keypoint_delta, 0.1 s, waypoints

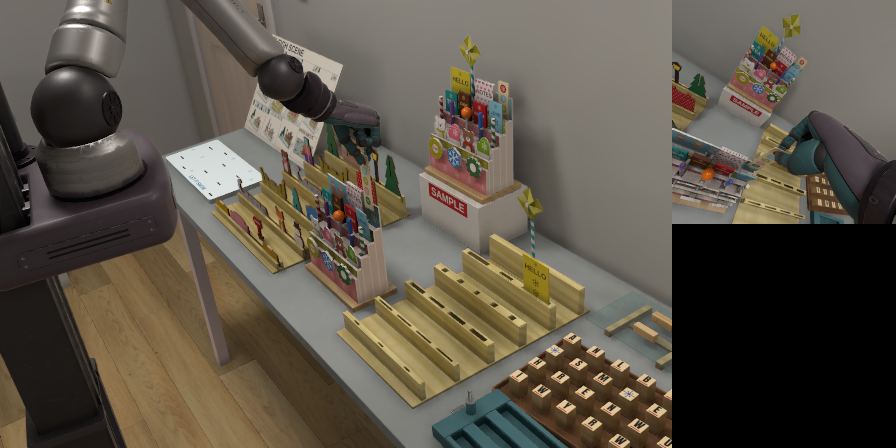R -28 612 1257, 10 99 4, 91 -10 41, 0, tips 15 42 124, 17 54 126, 7 44 67, -10 41 59, -22 40 54. Base. Camera 917, -7 51 86, 99 13 0

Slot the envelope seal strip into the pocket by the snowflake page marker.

R507544503495500497503499501t501506498i501494498m500500500r500500501l500500500 B499500500
